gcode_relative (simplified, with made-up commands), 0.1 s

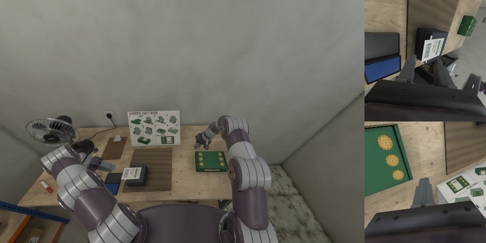R 538 -90 146, 1 45 -89, -3 89 45, 0. L 371 451 141, 1 -74 -67, 1 -67 74, 42. Base. Camera 27 4 882, 73 1 -69, 1 -100 0

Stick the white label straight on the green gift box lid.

T2 G91 G1 X-0.2 Y0.3 Z-1.3
